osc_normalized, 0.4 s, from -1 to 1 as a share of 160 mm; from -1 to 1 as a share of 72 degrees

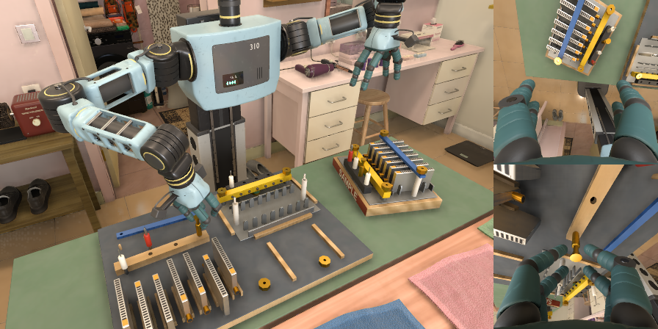R 424 -310 92, -10 28 -96, -94 -34 0, 22, tips 19 -19 131, 19 19 131, -19 19 131, -19 -19 131. L 407 245 292, 0 0 -100, 0 -100 0, 112, tips 19 66 131, 19 -66 131, -19 -66 131, -19 66 131. Base. Camera 964 -510 607, -71 43 -56, 53 85 -3

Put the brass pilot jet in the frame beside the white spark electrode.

[0.000, 0.003, -0.064, 0.000, 0.000, 0.000, 0.80, 0.000, 0.029, 0.000, 0.000, -0.038, 0.000, 0.000, -0.030, -0.001, 0.000, 0.030, 0.002, 0.000, 0.000, 0.000, 0.000, 0.000, 0.000, -1.00, 0.000, 0.000, 0.000, 0.000, 0.000, 0.000, 0.000, 0.000, 0.000, 0.000, 0.000, 0.000, 0.000, 0.000, 0.000]
